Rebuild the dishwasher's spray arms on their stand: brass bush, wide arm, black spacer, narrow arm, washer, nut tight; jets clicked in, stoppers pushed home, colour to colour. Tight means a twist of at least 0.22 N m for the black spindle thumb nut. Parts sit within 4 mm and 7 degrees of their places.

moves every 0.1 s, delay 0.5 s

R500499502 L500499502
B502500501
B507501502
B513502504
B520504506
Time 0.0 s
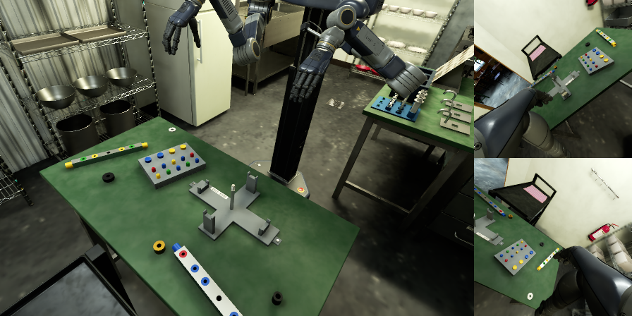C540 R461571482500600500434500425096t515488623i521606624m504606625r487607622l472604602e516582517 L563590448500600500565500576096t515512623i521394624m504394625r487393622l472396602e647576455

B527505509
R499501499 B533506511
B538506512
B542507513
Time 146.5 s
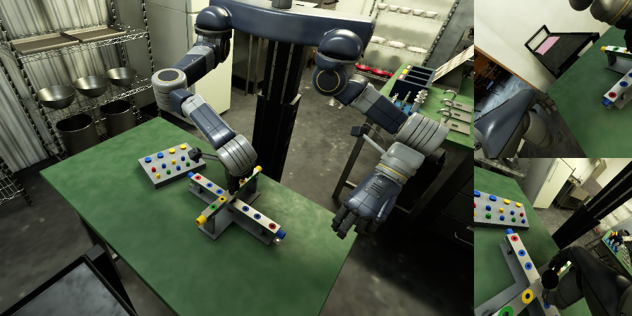C540 R508636382500600500515500599040t515519624i524574625m506574625r490540566l479539559e461578413 L572615335499600500575500566037t515479625i523428625m506427625r490460566l479461560e638598402

R499500501500534500500t502516497i498493498m499492497r500500499l500500499e474509513
R500499501500542499500t503528493i498488496m499486495r500500497l500500497
R500499501500545499500t502524493m500488495l501500497e462510524
R500499501500547500500t502526492i498486496m500486495r500500497
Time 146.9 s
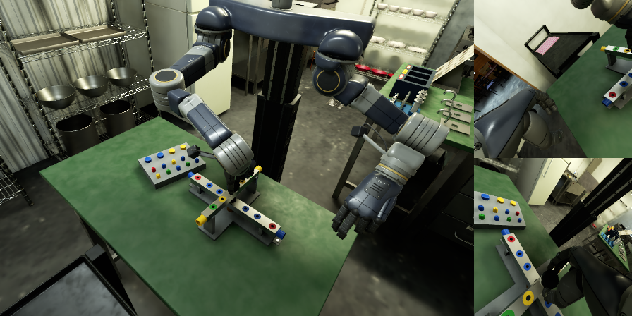C540 R508636382500600500527500596035t514519624i524568626m507570626r490540566l479539559e458579414 L572615335499600500575500566037t515479625i523428625m506427625r490460566l479461560e638598402

R500499501500547500500t503529490i497484495m500484494r500500497l501501498e465507529
R500499501499547500500t503533488i497482494m499482493l500500498
R499499501499547500500t504536486i497481494m499481492r500500497l500500498e471500529
R499499501500546500500l500500498
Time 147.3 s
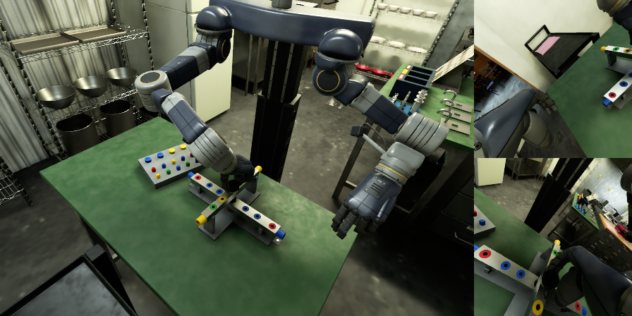C540 R508636382500600500577500564031t515523624i524568625m506569625r490540564l479539557e444584422 L571615335499600500575500566037t515479625i523428625m506427625r490460566l479461560e638598402

R499499500500542499500i497481493r500501497l500501498
R499499500500539499500l500501498e486483513
R499499500500538500500e492491508
R499499500500539501500t507536486r500501498l500501499e501520506
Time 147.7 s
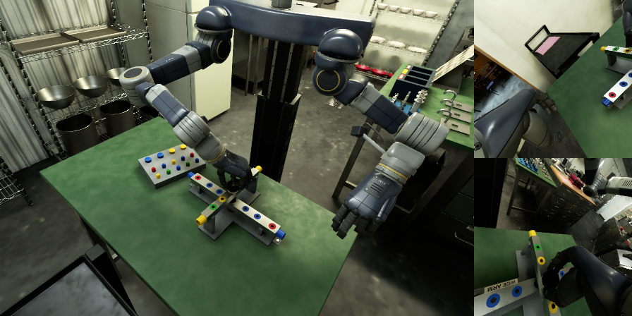C540 R508636382499600500600501497030t514524624i524568625m506569625r490540561l479539554e429585436 L572615335499600500575500566037t515479625i523428625m506427625r490460566l479461560e638598402

R498499500500539501500e509539504
R497499499499535500500t512535486i497482494m499479491r500501499l500501499
R496498499499528501500
R496498499500517501500t517535486m499478491r500502499
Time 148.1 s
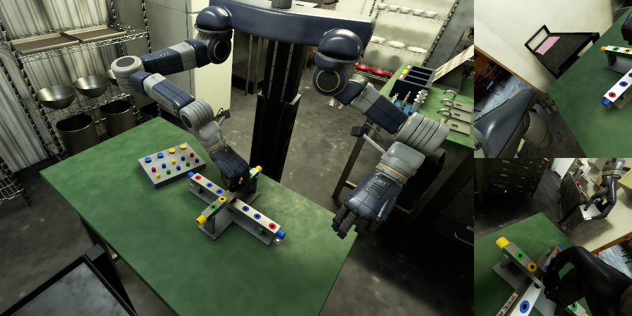C540 R508636382500600500584500446029t511524624i524567625m506570625r490541558l478540552e424581441 L572615335499600500575500566037t515479625i523428625m506427625r490460566l479461560e638598402

hold
Rt519536486
hold
R499499501500500500500t519536485m497477490
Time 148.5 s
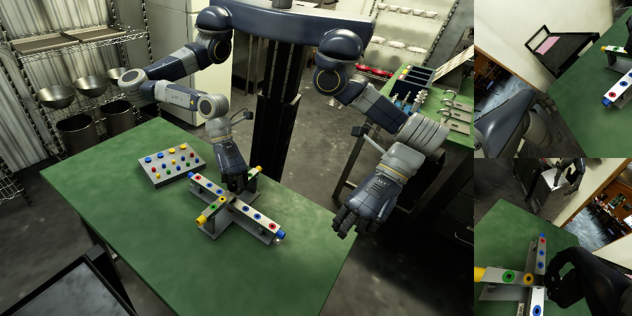C540 R509636382500600500543500410028t506525623i525566625m507571625r490542556l478542551e427593442 L572615335499600500575500566037t515479625i523428625m506427625r490460566l479461560e638598402

hold
hold
Rt510535485
R500499502500500500500
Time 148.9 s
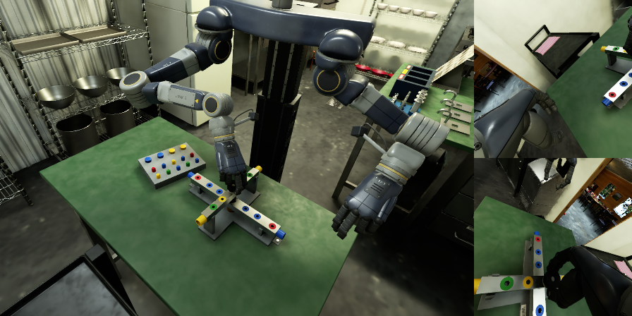C540 R509636382501600500538500408028t511525624i526565625m508571626r490543556l478542551e428594442 L572615335499600500575500566037t515479625i523428625m506427625r490460566l479461560e638598402

hold
R499499501
hold
Rt509531488i497486495m499479492
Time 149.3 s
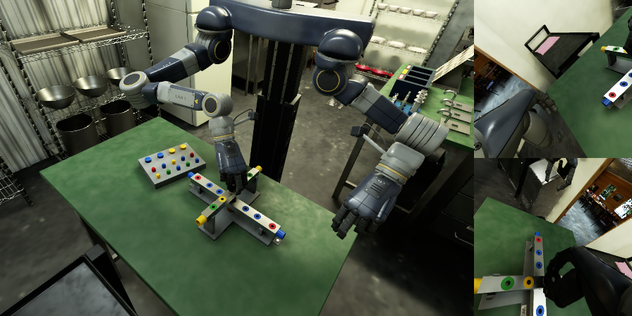C540 R509636382501600500539500408028t515525624i525565625m507571625r490543556l478542551e428594442 L571615335499600500575500566037t515479625i523428625m506427625r490460566l479461560e638598402

R497499500t504515496i498493498m499490497
R495499499500502502500t500499500i500501500m500501500
R494499499500500502500t500499500i500502500m500502500
R494499499499496501500t500498500i500502500m500503500
R496499500500486500500t500497500i500502500m500503500
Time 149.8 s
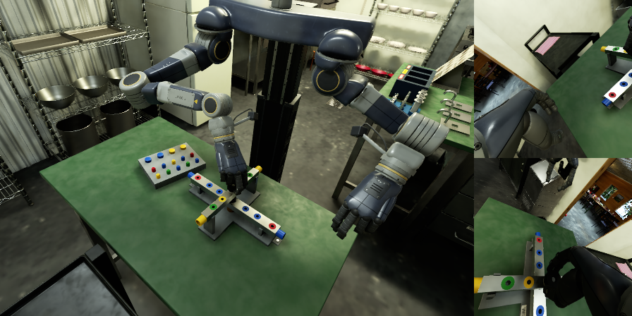C540 R509636382501600500540500409028t515525624i525565625m507571625r490543556l478542551e428594442 L572615335499600500575500566037t515479625i523428625m506427625r490460566l479461560e638598402

R498500501500474500500t499494500i499505500m500505500r500499502l500499501
R499500502500466500500i498506500m500501500r500498506l501498505e492482502
R500500502500462500500t500498501i498505500r500499504l500499504
R500499501500460500500i499502500r500497504l501498504
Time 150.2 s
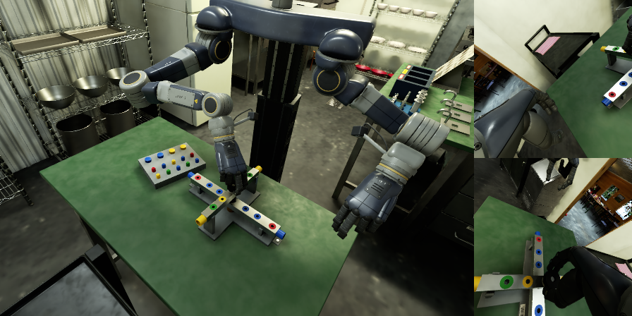C540 R508636382500600500543500410034t516522624i525569625m507573626r490543556l478542551e427593442 L572615335499600500575501566037t515479625i523428625m506427625r490460566l479461560e638598402

R500499501500458500500t500501500r500498504l501498503
R500499501499456499500i500499500l501499503
R500500502500453499500e522502475
R500500502500451500500r500500502l500500501
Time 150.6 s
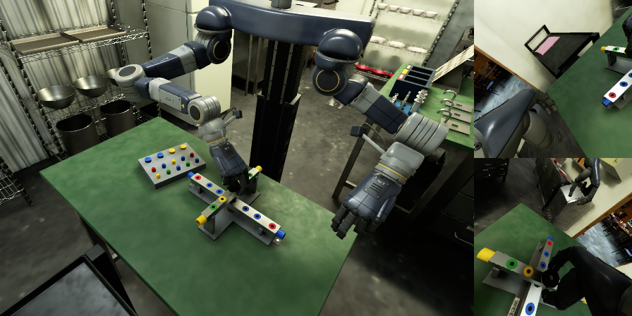C540 R507636382499600500575501434044t515517624i524575625m507577626r490541560l478540554e424589444 L571615335499600500575500566037t515479625i523428625m506427625r490460566l479461560e638598402

R500499501499450500500l500500501e533491466
R500499501500450500500r500501501e536483466
R500499501500451500500r500501501l500501501
R499500502499452500500e540484472
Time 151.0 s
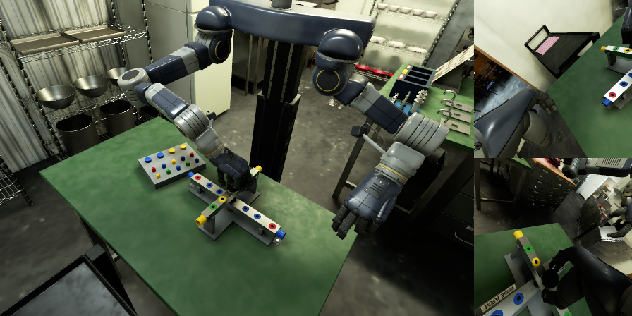C540 R508636382500600500600500502043t515518624i523575625m507576626r490539564l479539558e431590435 L571615335499600500575500566037t515479625i523428625m506427625r490460566l479461560e638598402

R499500502499456500500
R499499501500463500500
R499499501500473500500
R499500502500483501500e514490494
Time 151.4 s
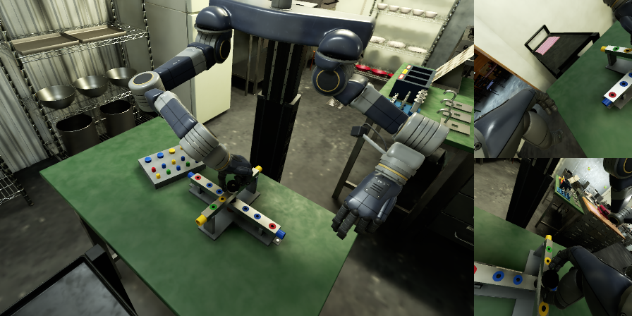C540 R508636381500600500577500564043t515518624i523575625m507576626r491540565l479539559e442586424 L572615335499600500575500566037t515479625i523428625m506427625r490460566l479461560e638598402

R499500502500492501500
hold
hold
R500500502499501500500t500504500i500496500m500495500
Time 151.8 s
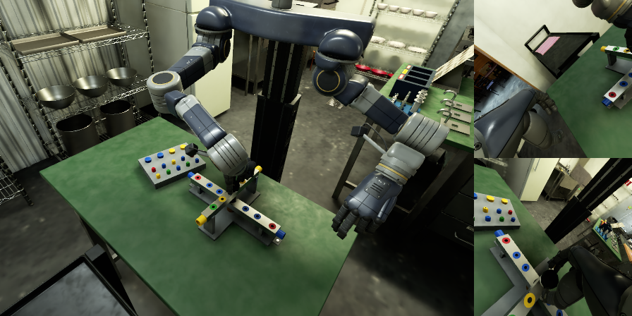C540 R508636381501600500522500598043t515518624i523575625m507576626r491540566l479539560e460580414 L572615335499600500575500566037t515479625i523428625m506427625r490460566l479461560e638598402

R500500502499503500500t500505500i500495500m500494500
R499500501500504500500i500495500m500494500
R499499501500506500500t500499500i500495500m500494500
R499499502500514500500i500498500m500499499
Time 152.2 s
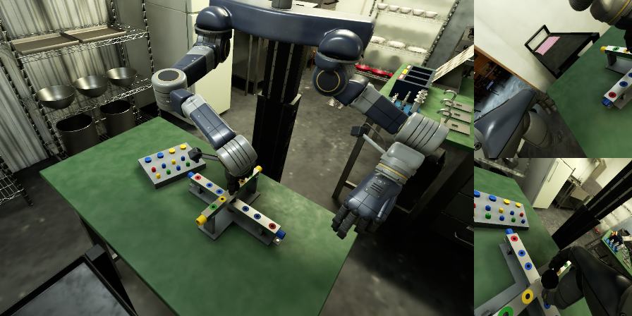C540 R508636382500600500514500599043t515518624i523575625m507576626r491540566l479539560e461578413 L571615335499600500575500566037t515479625i523428625m506427625r490460566l479461560e638598402

R499500502500522500500t502514497i499494498m499492497r500500499l500500499e484502506
R500500501500528499500t503530492i499487496m499486494r500500497l500500497
R500499501500530499500t504536488i498484495m499483493l501500497
R500499501500531500500t508538486i497482495m499481492r500500497
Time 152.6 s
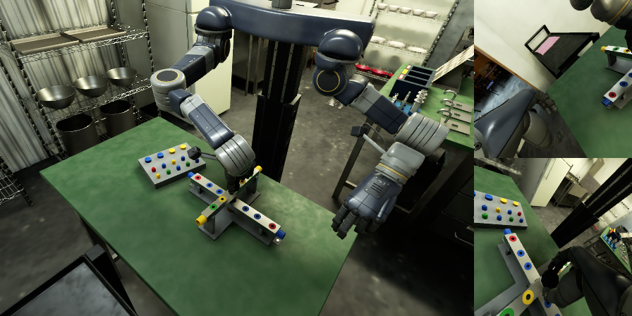C540 R508636382500600500521500598035t515521624i524570626m507570626r491540566l479539560e460578413 L572615335499600500575500566037t515479625i523428625m506427625r490460566l479461560e638598402

R501499501499531500500m499480492r499500497l501501498e475505515
R502498500499523499500t514536486i497485495m499479491l500500498
R501500501500500500500t516537486r500500497l500500498
R501500500t519537486l500500498
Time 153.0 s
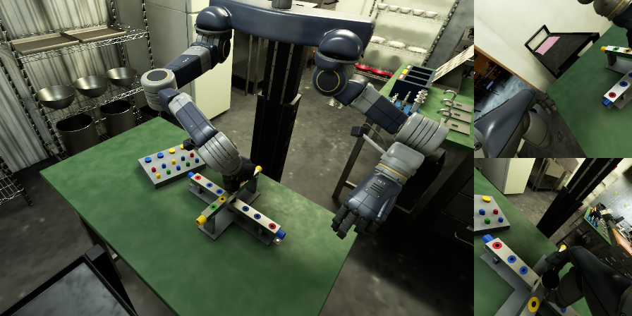C540 R507636382500600500556500583030t509523624i524567625m506569625r491540564l479539557e450581418 L571615335499600500575500566037t515479625i523428625m506427625r490460566l479461560e638598402

Rm497478491r500501497l500501498
hold
Rt518537485r500501498l500501498
R500499501500500500500
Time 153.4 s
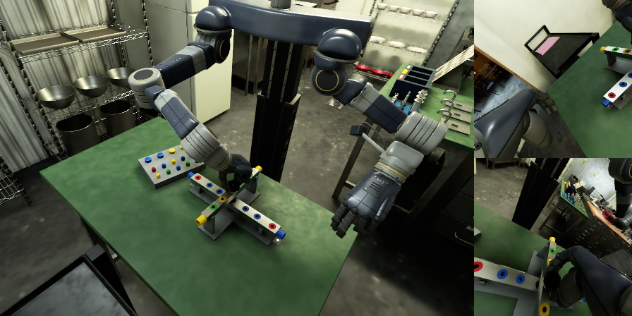C540 R507636383500600500575500566028t505524623i524564624m508570625r490540560l479540555e444582422 L571615335499600500575500566037t515479625i523428625m506427625r490460566l479461560e638598402

R500499501
Rt516537485r499501499l500501499
hold
hold
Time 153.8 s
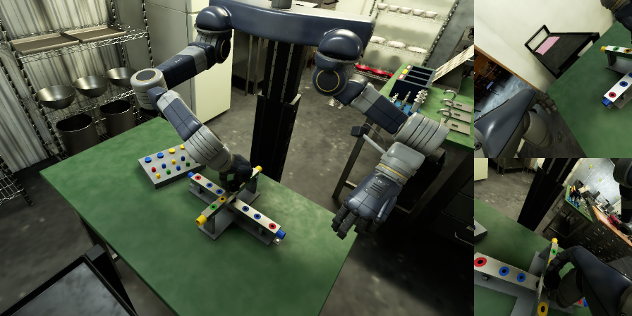C540 R507636383499600501573500568029t508524624i524565624m506570625r490541558l478541552e445582421 L571615335499600500575500566037t515479625i523428625m506427625r490460566l479461560e638598402

R500499502500500500500
Rt517537484r500501499
hold
hold
Rt510526492i498491497m500485495
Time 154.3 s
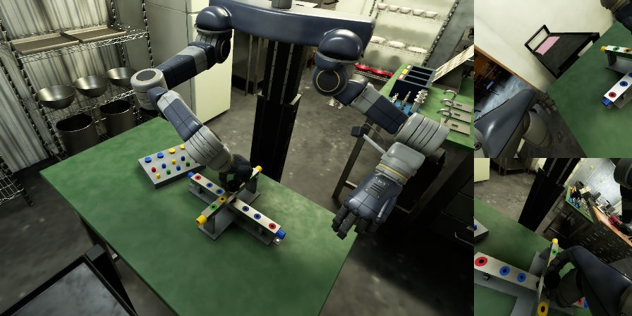C540 R507636383499600501572500569029t511524624i524565625m506570625r490542556l478542551e445582421 L572615335499600500575500566037t515479625i523428625m506427625r490460566l479461560e638598402

Rt502506499i500498499m500496499
Rt500499500i500501500m500501500
Rt501498500i500502500m499502500
R499500501t501498500i500504500m499503500
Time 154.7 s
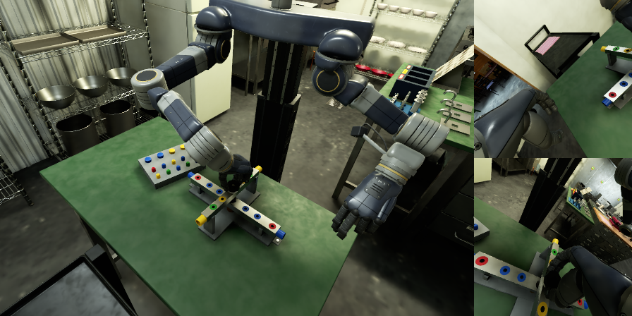C540 R507636383499600501571500570029t513524624i523565625m505570625r490543556l478542551e445582421 L572615335499600500575500566037t515479625i523428625m506427625r490460566l479461560e638598402

R499500501t502495500i500506501m500505500r500499501l500500501
Rt502493500i500509501m501508500r500497503l500498504
Rt502495500m501504499r500498506l500499503
Rt502499500i500505500m501501500l501499504
Rm500499500r500500503
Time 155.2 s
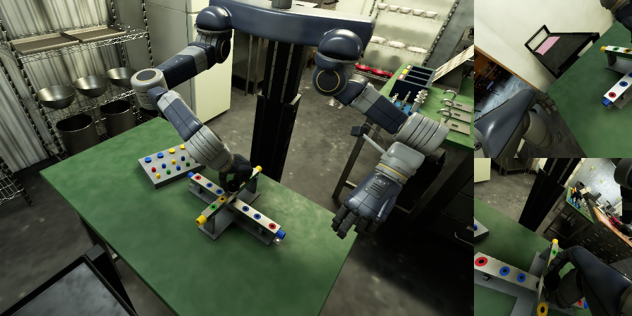C540 R507636383499600501572500569035t512520624i524567625m505573626r490543556l478542551e445582421 L572615335499600500575500566037t515479625i523428625m506427625r490460566l479461560e638598402

Rr500500502l501498504
Rr500500502
Rr500500502l501499503
Rr500500502l500500502
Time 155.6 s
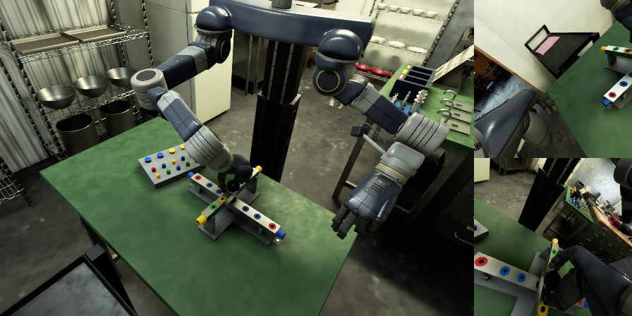C540 R507636383499600501573500569048t514514624i524576625m506578625r490540561l478541554e445582421 L572615335499600500575500566037t515479625i523428625m506427625r490460566l479461560e638598402

Rr500500502
R500498501t500505500i500495500m500495500r500500502
R501495501499501500500
R501490501499502500500i500495500m500495500
R498482503500502500500t500504500m500497500
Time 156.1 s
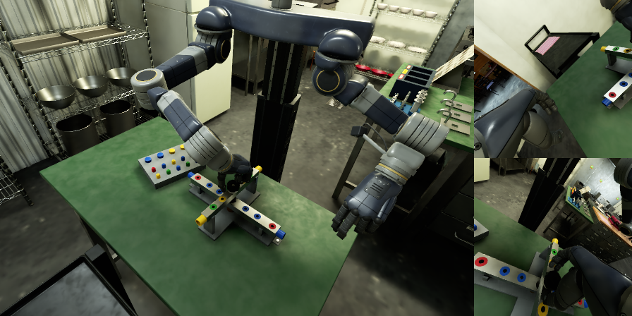C540 R507636383499600501573500569048t515515624i524577625m506578625r490540564l479539559e445582421 L572615335499600500575500566037t515479625i523428625m506427625r490460566l479461560e638598402

R493479510500504500500t501505499i500497499m500497499
R485486523499508500500t500499500i500499500m500499500e472498520
R477494535499512499500t500503500i500497500m500497500e460503534
R472500541500514499500t501513498i499493499m500493498r500500497l501501498e457507544
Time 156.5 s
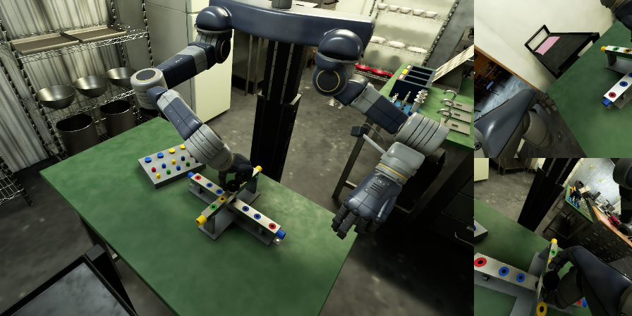C540 R507634382499600500574501568038t515520624i524573625m506573625r490540566l478539560e444581421 L572615335499600500575500566037t515479625i523428625m506427625r490460566l479461560e638598402

R470505543500515500500t500501500i500501500m500501500r500501500l501500500e461509549
R471509543500515500500t500496501r500500501e465511555
R472511543500515499500e471511559
R472514542500515500500e477511562
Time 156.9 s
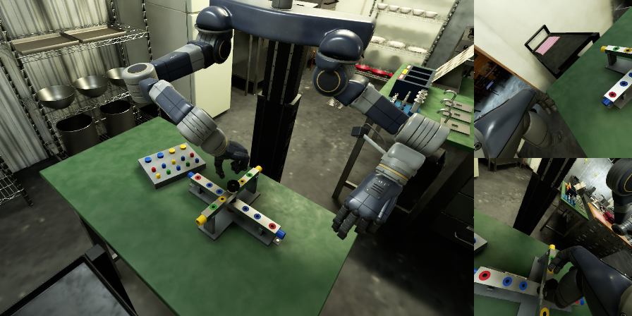C540 R501628391499600500581501559033t515522624i524570625m506570625r490540566l478539560e433580431 L572615335499600500575500566037t515479625i523428625m506427625r490460566l479461560e638598402

R473517541500515500500t500499500e484511564
R475518538500513500500e491511562
R478518533500511500500e497510557
R482517526500510500500e502507547
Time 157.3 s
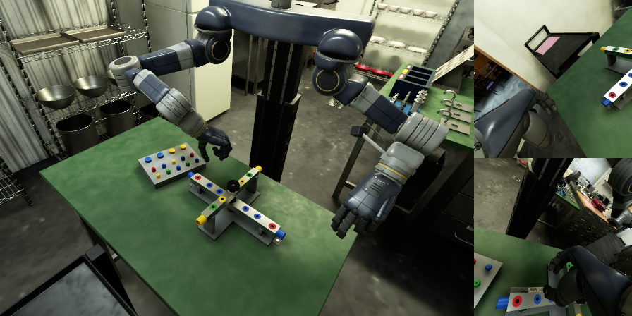C540 R490631408500600499591501541031t515524624i524570625m506570625r490540566l479539560e420584448 L571615335499600500575500566037t515479625i523428625m506427625r490460566l479461560e638598402

R487516520501507500500e503505535
R492514512501504500500
R497511505
R499507502
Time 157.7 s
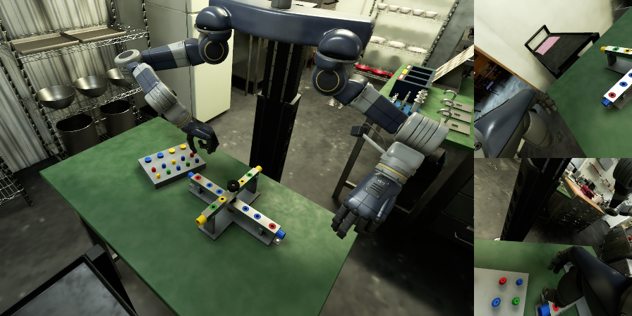C540 R477639426500600499598501518034t515522624i524571625m506571625r490540566l479539560e412590484 L571615335499600500575500566037t515479625i523428625m506427625r490460566l479461560e638598402

R499504501
R500502501
hold
hold
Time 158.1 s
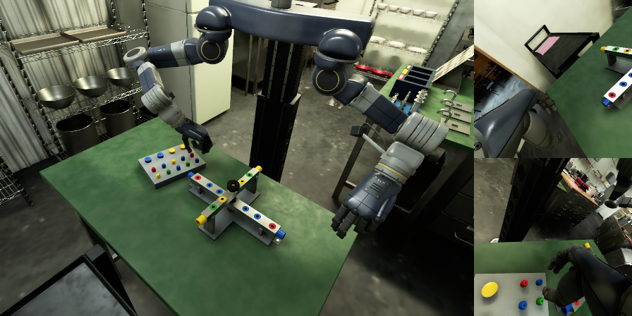C540 R474646432500600499599500511034t515522624i524571625m506571625r490540566l479539560e414592494 L571615335499600500575500566037t515479625i523428625m506427625r490460566l479461560e638598402

hold
hold
hold
hold
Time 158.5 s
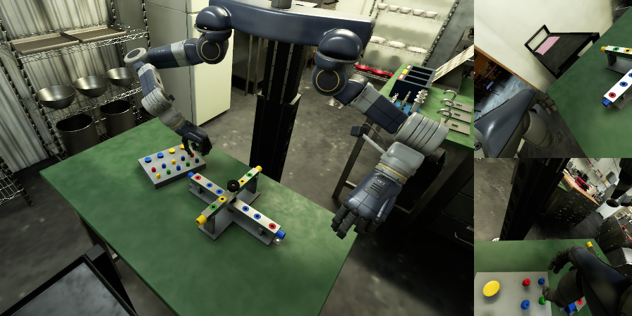C540 R473647432500600500599500511034t515522624i524571625m506571625r490540566l479539560e414593494 L571615335499600500575500566037t515479625i523428625m506427625r490460566l479461560e638598402

R501500500
hold
R500499501
hold
R500502501t500505500i500496500m500495500
R499510502
R499516502i500496500m500495500
R499516502500499500500t500504500i500496500m500495500
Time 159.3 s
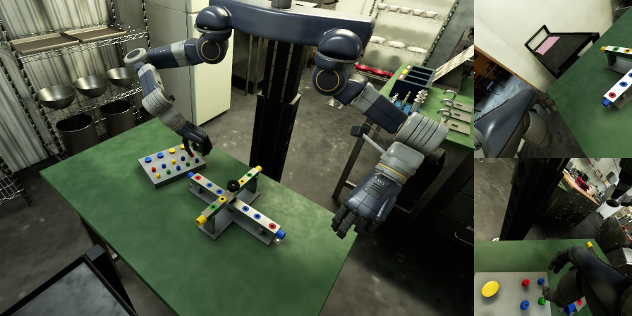C540 R474647432500600500599500511034t515522624i524571625m506571625r490540566l479539560e414593494 L571615335499600500575500566037t515479625i523428625m506427625r490460566l479461560e638598402

R500514502t500504500i500496500m500495500
R500510501t500504500i500495500m500495500
R500506501t500504500i500495500m500495500
Rt500504500i500495500m500495500
Rt500504500i500495500m500495500
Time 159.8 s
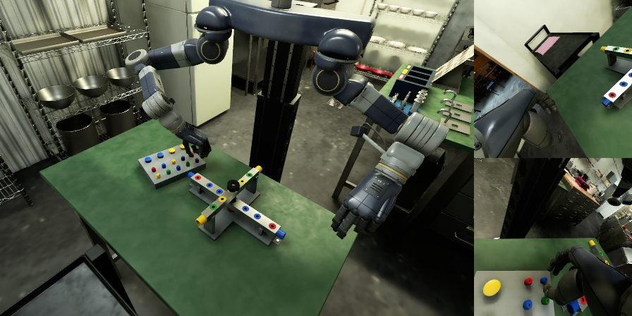C540 R473652432500600500599500511024t515527624i524567625m506566625r490540566l479539560e415595494 L571615335499600500575500566037t515479625i523428625m506427625r490460566l479461560e638598402

R500500501t500504500i500495500m500495500
Rt499499500i500495500m501500500
Rt500503499i500499499m500498499
Rt501512496i499496498m500494497r500500498l500500498
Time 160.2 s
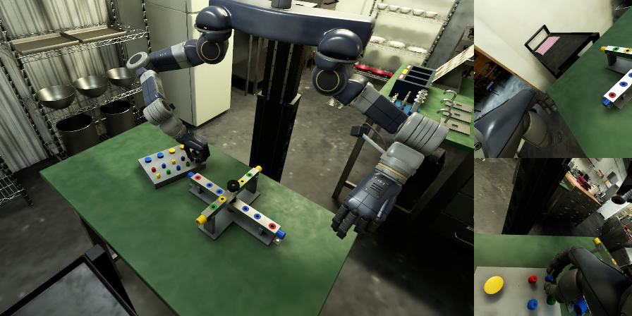C540 R473656432500600500599500512013t515532624i524561625m506559625r490540566l479539560e416597494 L571615335499600500575500566037t515479625i523428625m506427625r490460566l479461560e638598402

Rt502519494i498494497m499491496r500500497l500500497
Rt501517494m499492496r500500497
Ri498492497r500500497l501500497
Rt501515495r500500497
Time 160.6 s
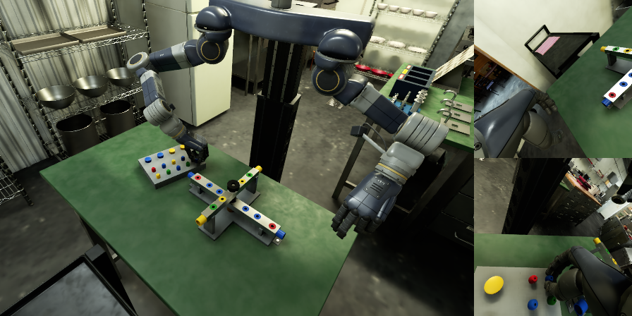C540 R473656432500600500599500512009t515533625i524556626m506557626r490540566l479539560e416597494 L571615335499600500575500566037t515479625i523428625m506427625r490460566l479461560e638598402

R500499501r500500497l501501498
R500496501t501514495r500500497l500500498
R500492501
R501486499499499500500r500501497l500500498e496492497
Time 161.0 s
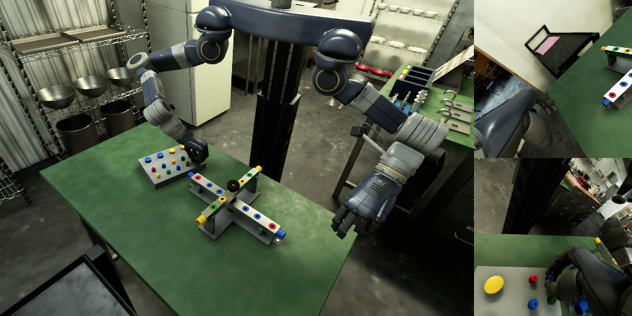C540 R473656432500600500599500512005t516536624i524557625m506555625r490540563l479539557e416597494 L571615335499600500575500566037t515479625i523428625m506427625r490460566l479461560e638598402

R505481495499498500500e495491490
R512478486498494499500e495494475
R519478477497490498500r500501499l500501499e496495460
R524479470496488498500
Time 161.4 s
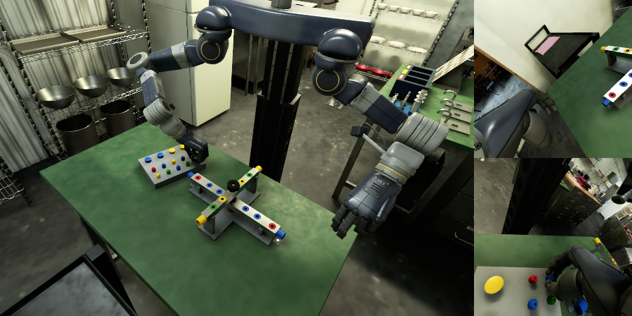C540 R473655432500600500599500512005t516536624i524557625m506555625r490540560l479539554e416596495 L571615335499600500575500566037t515479625i523428625m506427625r490460566l479461560e638598402

R527479466495486498500
R529478464495485498500t501515495i498491497r499501499l500501499
R529478463495485497500t501516494m500492496e514491442
R529479463495485497500t501518493i498490496m500491496r499501499l500501499e518488445
